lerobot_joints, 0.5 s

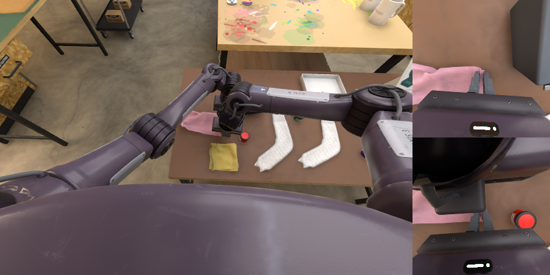R joints 71 25 -100 94 -66 -33 160, 473 -60 16, 27 1 -96, -9 -100 -4, 8. L joints 49 -14 -32 37 -64 -74 -91, 552 -64 14, 3 0 -100, -10 -99 0, 8. Torso joints 747. Base. Camera 119 2 657, 45 2 -89, 5 -100 0
{"right_j1.pos": 70.9, "right_j2.pos": 25.3, "right_j3.pos": -99.5, "right_j4.pos": 94.1, "right_j5.pos": -65.5, "right_j6.pos": -32.6, "right_j7.pos": 159.6, "right_grip.pos": 7, "left_j1.pos": 48.5, "left_j2.pos": -13.5, "left_j3.pos": -31.9, "left_j4.pos": 36.7, "left_j5.pos": -64.0, "left_j6.pos": -74.1, "left_j7.pos": -91.0, "left_grip.pos": 7, "t1.pos": 747.0, "forward.pos": 0.0, "left.pos": 0.0, "turn_left.pos": 0.0}

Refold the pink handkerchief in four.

{"right_j1.pos": 72.4, "right_j2.pos": 22.9, "right_j3.pos": -97.5, "right_j4.pos": 94.3, "right_j5.pos": -71.0, "right_j6.pos": -31.8, "right_j7.pos": 163.8, "right_grip.pos": 7, "left_j1.pos": 45.6, "left_j2.pos": -14.4, "left_j3.pos": -24.0, "left_j4.pos": 42.3, "left_j5.pos": -66.8, "left_j6.pos": -84.2, "left_j7.pos": -92.1, "left_grip.pos": 2, "t1.pos": 747.3, "forward.pos": 0.0, "left.pos": 0.0, "turn_left.pos": 0.0}
